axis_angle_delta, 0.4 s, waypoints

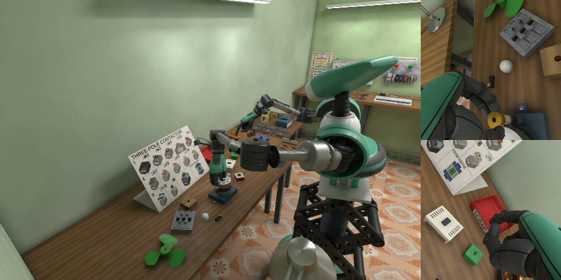R 492 -168 999, 0 -1 -100, 94 34 0, 0, tips 33 78 94, 29 110 121, 5 40 64, -10 37 58, -22 37 55. L 506 233 918, -3 -18 -98, 27 -95 16, 16, tips 15 -29 124, 24 -61 125, 6 -60 125, -10 -43 56, -22 -42 51. Base. Camera 112 1028 1578, 42 -79 -44, -89 -45 -4

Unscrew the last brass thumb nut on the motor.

right position: 0.0 0.0 0.0; thumb: 0.0 0.0 0.0; index: 0.0 0.0 0.0; middle: 0.0 0.0 0.0; ring: 0.0 0.0 0.0; little: 0.0 0.0 0.0
left position: 0.0 0.1 -0.1; rotation: -0.05 -0.18 -0.98 22.2; gripper: 1.9; thumb: 0.0 0.1 0.0; index: 0.0 -0.1 0.0; middle: 0.0 -0.1 0.0; ring: 0.0 0.0 0.0; little: 0.1 0.1 0.1
base: 0.0 0.0 0.0
